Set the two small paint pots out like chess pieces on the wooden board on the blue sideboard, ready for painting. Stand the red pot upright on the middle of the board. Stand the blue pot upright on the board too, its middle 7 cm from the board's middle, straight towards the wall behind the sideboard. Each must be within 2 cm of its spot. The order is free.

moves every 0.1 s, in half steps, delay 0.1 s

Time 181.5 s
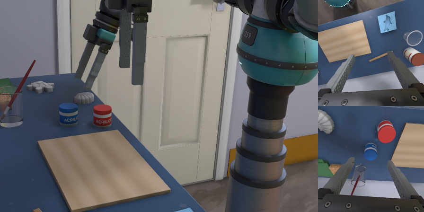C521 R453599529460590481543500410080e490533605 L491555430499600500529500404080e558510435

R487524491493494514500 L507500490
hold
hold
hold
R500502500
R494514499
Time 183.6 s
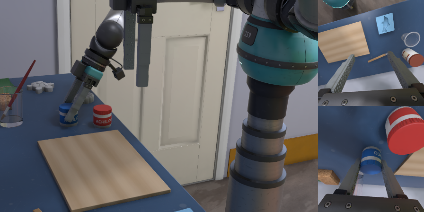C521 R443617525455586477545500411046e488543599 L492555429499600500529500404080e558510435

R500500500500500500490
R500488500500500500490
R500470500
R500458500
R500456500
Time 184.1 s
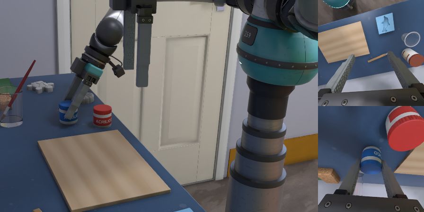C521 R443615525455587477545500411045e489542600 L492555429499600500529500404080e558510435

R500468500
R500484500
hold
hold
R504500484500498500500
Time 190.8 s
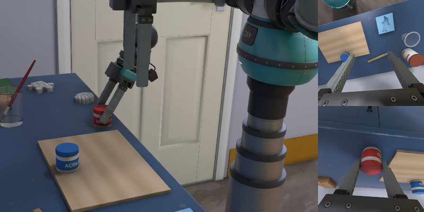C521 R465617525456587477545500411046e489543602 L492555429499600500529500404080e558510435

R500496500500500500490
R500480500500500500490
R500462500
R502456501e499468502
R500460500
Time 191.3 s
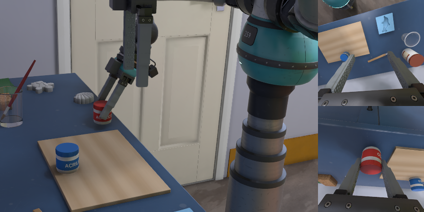C521 R465613525456587477545500411045e489541603 L492555429499600500529500404080e558510435

R500476500
hold
hold
R500500500
R501500498
R502500483500496500500
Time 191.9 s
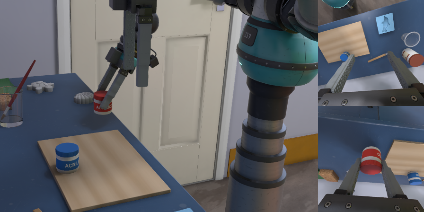C521 R465608525456587477545500411045e489537603 L492555429499600500529500404080e558510435

R504498462500492500500
R507498434500490500500
R509498412500488500500
R510498402500486500500
R511496395500484500500
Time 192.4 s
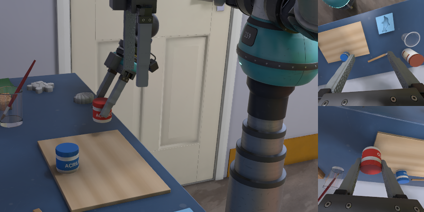C521 R467607509458587474553500415045e487538591 L492555429499600500529500404080e558510435

R511496394500482500500
R510496397499482502500
R508500405499484502500
R508506414500486500500
R508514428500486500500
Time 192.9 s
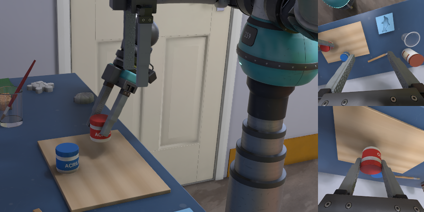C521 R469607481462587468565500424045e488539568 L492555429499600500529500404080e558510435

R508520441497488501500
R504526462497492501500
R502530479
R500526491
R499518497500500500519
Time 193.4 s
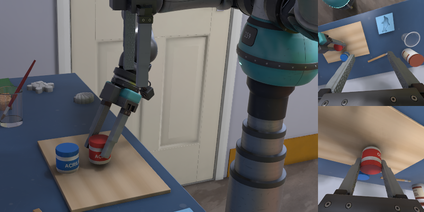C521 R470614469465587464571500429045e492544556 L492555429499600500529500404080e558510435

R500508500
hold
hold
hold
hold
R507482508500500500516
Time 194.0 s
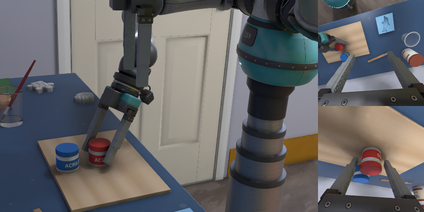C521 R470616469465586464571500429064e492545555 L492555429499600500529500404080e558510435

R516462517
R525436526
R534418535
R536412539
R534418535
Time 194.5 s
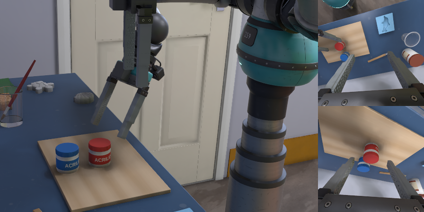C521 R477600476464586464571500429080e489537561 L492555429499600500529500404080e558510435

R527436527
R518458518
R509480509
hold
R500498500
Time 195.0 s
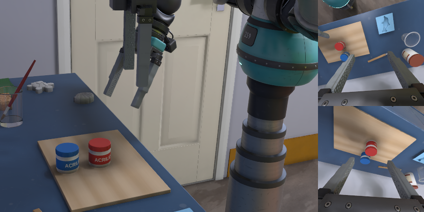C521 R482588481465586464571500429080e489528567 L492555429499600500529500404080e558510435

hold
hold
hold
hold
hold
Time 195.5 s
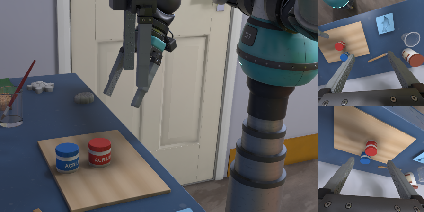C521 R482587481465587464571500429080e489528567 L492555429499600500529500404080e558510435

hold
hold
hold
hold
hold
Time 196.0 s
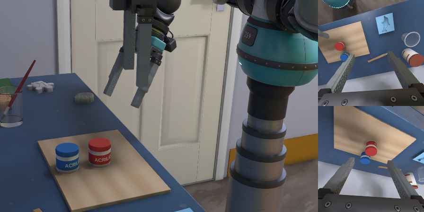C521 R482587481465587464571500429080e489528567 L492555429499600500529500404080e558510435

done
